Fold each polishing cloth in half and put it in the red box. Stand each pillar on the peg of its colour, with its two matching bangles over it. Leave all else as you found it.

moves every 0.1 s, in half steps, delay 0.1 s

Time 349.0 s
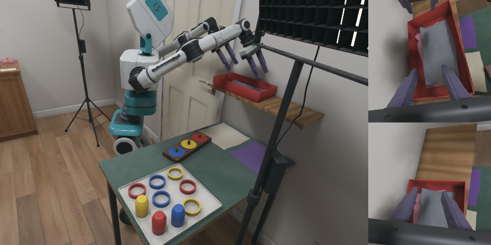C529 R608569520555583490431538439055e512540489 L575569556559578481431538439055e504547629

R436480458501498514500 L429474459502496518500e481470448
R437482460503496514500 L431476461502496516500
R449486469503498510500 L445482469503496512500
R464488479501498506500 L462488478501498508500
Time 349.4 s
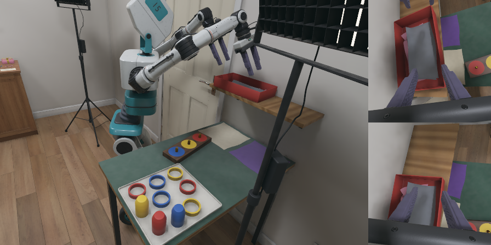C529 R594564511547588492429533438055e505537478 L560563548550585485428530437055e500541619

R483496490 L481494490
R496500498500500502500 L496500500500500502500
hold
hold
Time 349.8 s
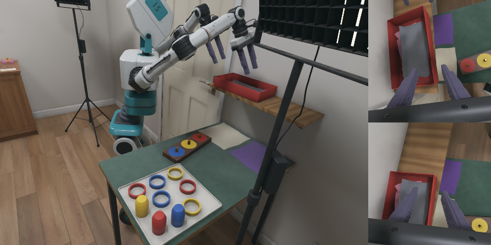C529 R589562508545589494429532437055e503536475 L555561545546587486428528437055e498539615

hold
hold
B500500496
B500500485
B500500469
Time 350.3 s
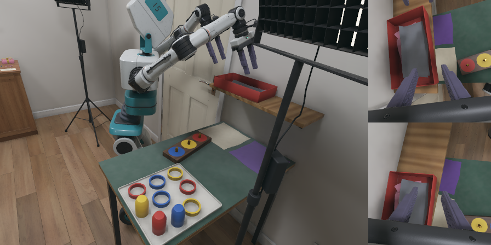C529 R588563507545589493428531438055e501536474 L555561544546587485427528437055e499539614

R498498496 L498500496 B500500453
R499498494 B500500442
R498500496 B500500435
L500498498 B500500432
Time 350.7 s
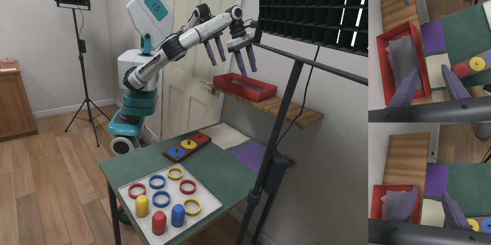C529 R578562483543589486419531450055e485536463 L550561525543588478419528449055e507539602

B500500433
B500500439
B500500449
L500500502500500500500 B500500463
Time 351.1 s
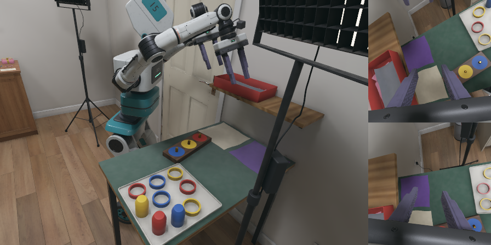C529 R562562458540589479412531465055e470536456 L542561505539588471411528464055e511539589

R502500502 B500500478
L502500502
R504500504 L502500504
hold
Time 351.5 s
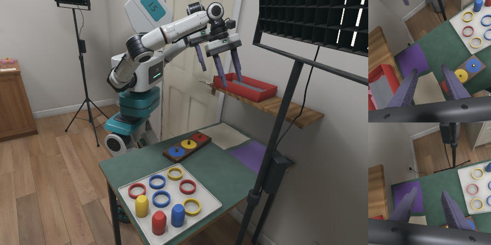C529 R554562449539589476410532471055e462536453 L537561496537588469408528471055e513539583

hold
R498500498 L500500498
hold
hold
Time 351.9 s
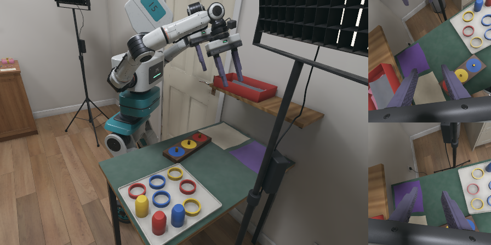C529 R554562449538589476409531471055e462536454 L537561497537588468408528471055e513539584

hold
R506520503500498500491 L500506500
R515544507498494498500 L500512502498498500500
R523568510496492498500 L500518502496496502500
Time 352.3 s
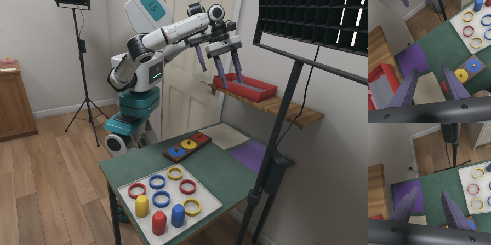C529 R555565450539589476410531470054e462537453 L537562497537587468409528471055e514539584

R527584513496490498491 L500520504496496502500
R529590515496488496500 L500522504496498502500
R529588515496488496491 L500524502496498502500
R529588515496488496500 L498524502496496502500
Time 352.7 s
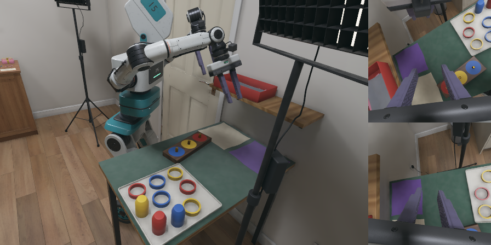C529 R562586453544587476414533461028e463545446 L537567498537587466409526467055e518542588

R529588515498488498491 L498524504496496502500
R529588515498490498500e515528491 L498524504496496502500
R531588513496490496491e515526493 L500524504496496502500
R529588515496488496500e517532494 L500522504496496504500
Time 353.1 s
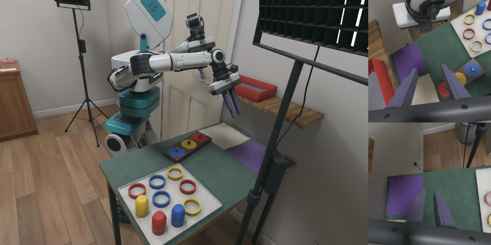C529 R567603456547586478417533454010e465550444 L537571498537586464410524464055e521544590

R529590515496488496496e520536496 L498522502496498504500
R531588515496488496500e522534500 L498522502496498502500
R533586517496488496497 L500524504496496502500
R534584519 L500524504496496502500
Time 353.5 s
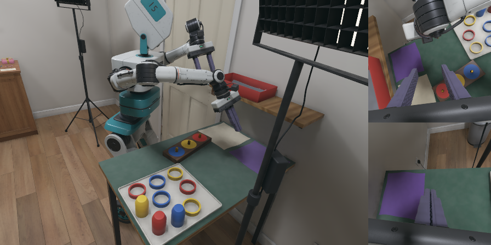C529 R574623459551584480423534446000e470557444 L537577499537585462410521461055e524547593

R538584522498496496500 L500522502496496502500
R542580524 L498524502496498502500
R544580524500500496500 L498524502496498502500
R546578524500502496500 L500522504496496502500
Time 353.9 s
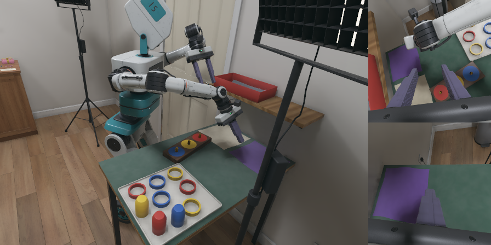C529 R583641464553582480425535444000e479566448 L536582499537584460411519458055e526550595

R546578524e546542543 L500522504496496502500e508508517
R546576524498500496500 L498524504496496502500
R546576526 L498524502494496501500
R542580524500502496500 L500524502
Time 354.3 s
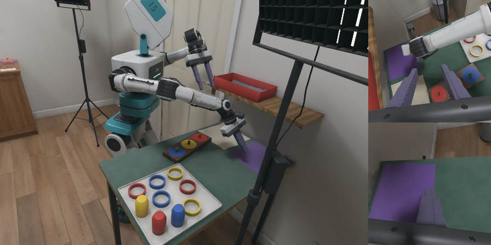C529 R593658469555581480426536444000e489576457 L536587500537583459412516454055e528552597

R536580521 L500522504496498502500
R525564514 L498516502496498502500
R515544509498500498500 L500512502498498502500
R508520503
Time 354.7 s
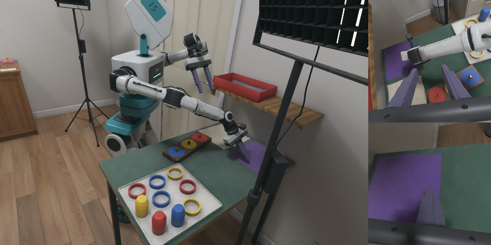C529 R600674474555581480426537445000e495590467 L536591501537582456413514453055e530555600

R502508500 L500502500
hold
hold
R506508505
